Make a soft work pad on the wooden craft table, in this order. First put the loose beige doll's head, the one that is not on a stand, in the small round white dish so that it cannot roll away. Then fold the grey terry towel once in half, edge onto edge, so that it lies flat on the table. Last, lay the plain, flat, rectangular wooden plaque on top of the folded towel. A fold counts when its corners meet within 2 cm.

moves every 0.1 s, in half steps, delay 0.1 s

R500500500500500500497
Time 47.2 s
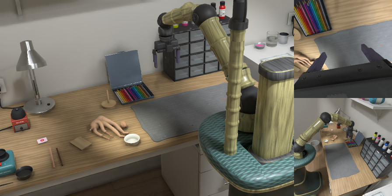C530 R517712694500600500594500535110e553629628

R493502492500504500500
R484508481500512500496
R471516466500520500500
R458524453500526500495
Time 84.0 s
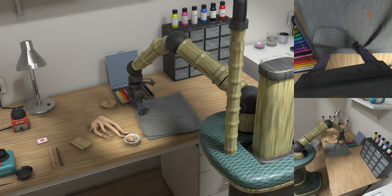C530 R476760669500600500535500407089e525656628

R491420496e513460487
R491432496e511470491
R493452497e507480491
R495474499
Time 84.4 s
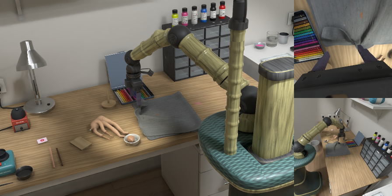C530 R475746669500600500535500406089e527648625

hold
R500500500
hold
hold
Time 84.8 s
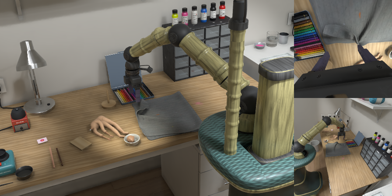C530 R474742668500600500535500406089e528647624

hold
R517504509500502500496
R537508520500504500485
R562512533500506500500
R579518539500508500487
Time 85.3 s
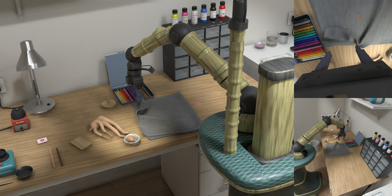C530 R478744670500600500534500406074e529646626

R586524542500510500500
R580530541500508500500
R557542529500506500500
R534552517
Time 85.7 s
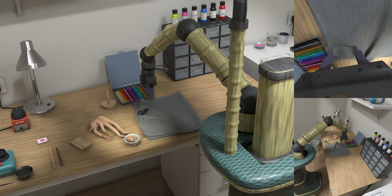C530 R495749679500600500528500404061e538644631

R511556507
R498552501
R480532493e486526508
R465510488
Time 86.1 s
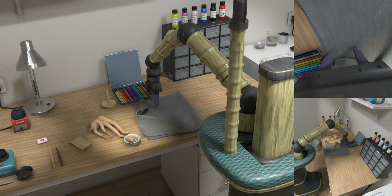C530 R499760681500600500527500404061e537651635

R458498488
R455500487
R455500487
R455498487
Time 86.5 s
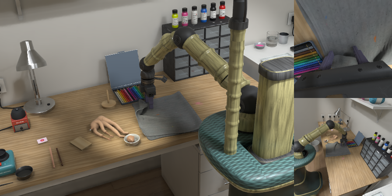C530 R490762679500600500527500404061e533654634

R454498485
R454498485
R455496487
R456494489
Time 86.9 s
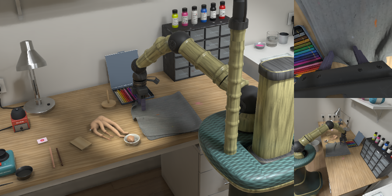C530 R480761676500600500527500404061e527658631

R461496488
R469498491
R483500494
R495500499
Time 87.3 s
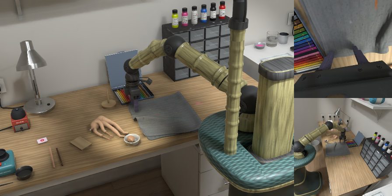C530 R472761674500600500527500404061e522662629

hold
hold
R500504500
R500508500
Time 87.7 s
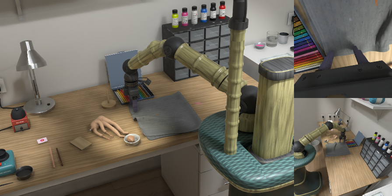C530 R471761673500600500527500404061e522662629

R500506500
R500498500
R502480499
R501460497
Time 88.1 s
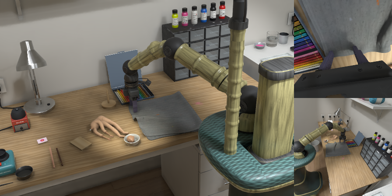C530 R471761673500600500527500404061e522663629

R503440486
R507432473499496498497
R509450472500484500500
R507478477500472500500
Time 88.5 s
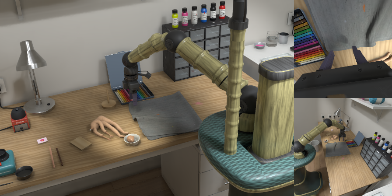C530 R472749670500600500530500404058e524654626

R507494477499466498500e514482501
R506496471500466500495
R508496467500466500500
R511496463500466500500
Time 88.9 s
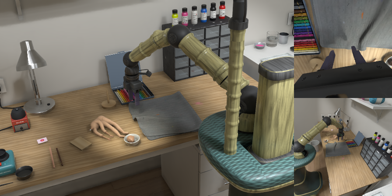C530 R473747664500600500552500415053e527648625

R509500460500464500500
R510498459500466500496
R510498459500466500500
R512498461500466500500
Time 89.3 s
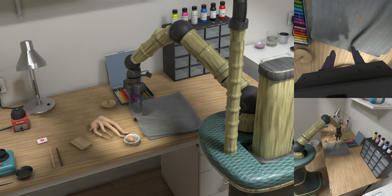C530 R475747655500600500573500431049e529642622

R512498461500466500500
R510498462500466500496
R512498461499464498500
R510498459499466498500
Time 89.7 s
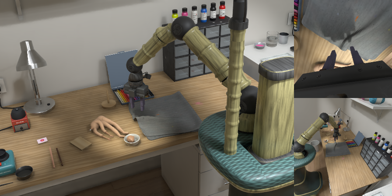C530 R478747647500600501588500452045e531638620

R510498459500466500500
R509498460498466501496
R512498461498466501500
R512498461500466500500
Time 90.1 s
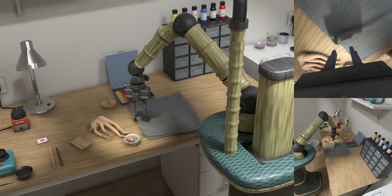C530 R480747638500600500597500477041e532634618

R510496462500466500500e510488497
R509498464500466500496e509492499
R507502473500466500500
R508502474500468500500
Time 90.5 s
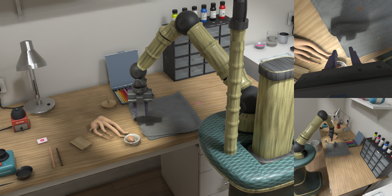C530 R482747630500600500600500503037e534631617

R511510463500476500500
R515518451500486500500
R515522454
R513520467
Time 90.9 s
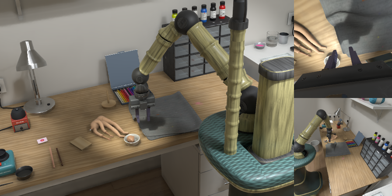C530 R484749622500600500598500518037e534630614

R509514483
hold
R500500500
hold
R500500500500500500489
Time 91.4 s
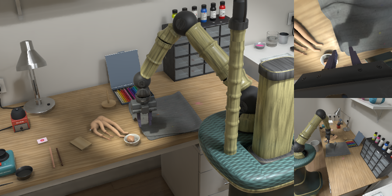C530 R486752619500600500598500518037e532630612

R504510500
R512522500500500500475
R515532502
R517534501500500500495
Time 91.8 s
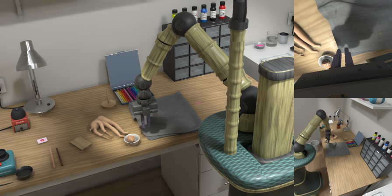C530 R487755619500600500598500518012e531631613

R515530502
R511522503
R507512500
hold
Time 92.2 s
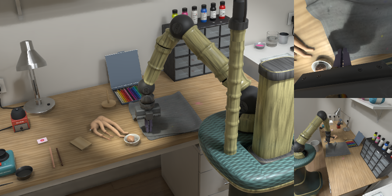C530 R490761619500600500598500518004e529634614

hold
R500500500
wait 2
R500502500
R500504500
R500504500
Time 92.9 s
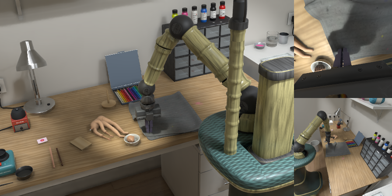C530 R490761619500600500598500518004e528634614

R500502500
R500502500
R500502500
R500504500
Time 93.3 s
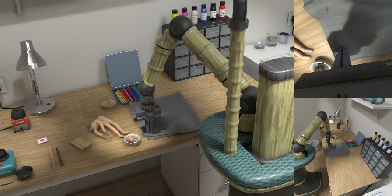C530 R490762619500600500598500518004e528635614

hold
R500500500
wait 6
R501500497
R501500495500498500500
